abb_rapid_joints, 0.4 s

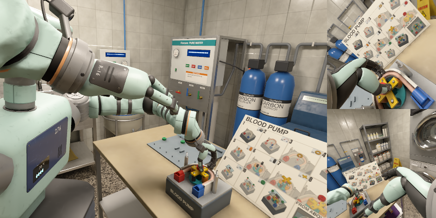R joints 79 98 -14 134 -101 78 -89, 374 -158 437, 22 80 -56, 96 -29 -4, 81, tips 13 -10 103, 18 89 104, 3 90 105. L joints 87 45 -66 99 96 -125 143, 568 122 137, 1 -2 -100, -85 -53 0, 29, tips 14 -20 104, 20 -62 105, 6 -61 105. Torso joints 227. Base. Camera 402 -474 516, 1 96 -28, 100 0 5
T_ROB_R: MoveAbsJ [79.3,97.8,-14.4,134.2,-101.4,77.6,-89.1], vmax, fine, tool0;
T_ROB_R: g_MoveTo 80.6;
T_ROB_R: Set_thumb [12.6,-10.3,103.3];
T_ROB_R: Set_index [17.8,89.0,104.3];
T_ROB_R: Set_middle [3.4,89.6,105.3];
T_ROB_L: MoveAbsJ [87.0,45.3,-66.1,99.4,95.5,-124.5,143.0], vmax, fine, tool0;
T_ROB_L: g_MoveTo 29.2;
T_ROB_L: Set_thumb [14.5,-19.8,104.1];
T_ROB_L: Set_index [19.6,-61.7,105.5];
T_ROB_L: Set_middle [5.8,-61.3,105.0];
Set_torso [226.9];
Set_base [0.0,0.0,0.0];

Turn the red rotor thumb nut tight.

T_ROB_R: MoveAbsJ [79.5,97.4,-14.8,134.0,-101.8,77.7,-89.2], vmax, fine, tool0;
T_ROB_L: MoveAbsJ [86.5,49.2,-66.7,100.8,97.1,-125.5,144.1], vmax, fine, tool0;
T_ROB_L: g_MoveTo 31.9;
T_ROB_L: Set_thumb [11.1,-16.6,104.5];
T_ROB_L: Set_index [19.6,-61.8,105.4];
Set_base [0.1,0.0,0.0];
